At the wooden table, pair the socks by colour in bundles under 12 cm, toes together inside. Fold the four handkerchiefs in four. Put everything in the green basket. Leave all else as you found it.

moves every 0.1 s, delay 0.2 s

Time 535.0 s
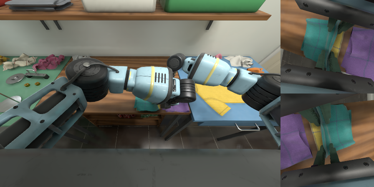C555 R519614333463592488407463500014e598556290 L519614314465589529593537500013e463547295 E500554

Le497519498
L500501500e496524497
L499501500500501501500e497526496
L499500500e498526495
Le499525494
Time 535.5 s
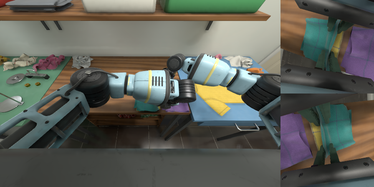C555 R519615333463592488407463500014e597557290 L519614314465589529593537499013e461557294 E500554

R503499500 L503500500
R507499501 L507499500
R511498501 L511498500
R514496500 L513496500
R515493500500500499500 L514493500500500499500
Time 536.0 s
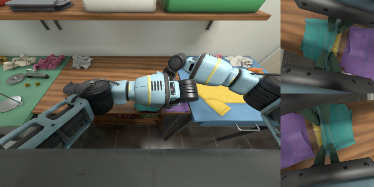C555 R522614333463592488407463500014e599556289 L522614314464589529593538499013e464563292 E500554

R515490500500500498500 L510494499
R510492500500500498500
hold
L500500501
hold
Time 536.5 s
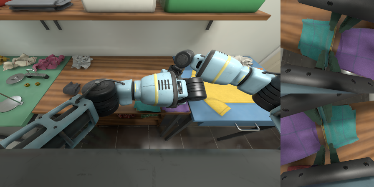C555 R528610333465593488406465500014e603554287 L526612314465589529593537499013e468561291 E500554

R501500500
R501498501502501497500 L500498499500501497500e494494504
R501495502505501494500 L499494499499501494500e487492507
R500490502508502491500 L496491500498502491500e480489511
R501488502511503488500 L495489499497503489500e473487513
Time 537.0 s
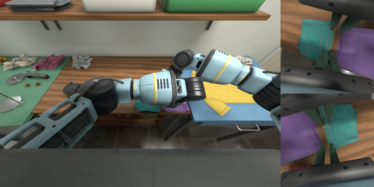C555 R528610334469595492405469500014e603553288 L526611314469591529595533498013e465560292 E500554

R501487503512504487500 L492487499497504488500e468487513
R500486503511506487500 L490486498497505488500e465492510
R498487502510507488500 L487487498498506489500e464496508
R497488502509507490500 L485489498498507491500e466500505
R496492501506508494500 L483491498499508494500e469501503
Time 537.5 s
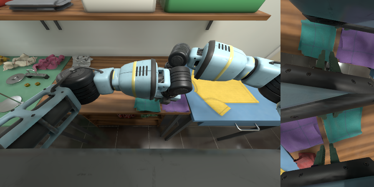C555 R528602335492599514401491505014e600544291 L521604313492596527599511489013e448554298 E500554

R495494500504508497500 L481493499500508497497e472499502
R494497499502509499500 L477496499501509500500e472498501
R491497498502511501503 L473497499501510501500e470497500
R488498497501513503500 L468497499502512503500e466495499
R485499495500514504500 L463497498503514504497e463494497
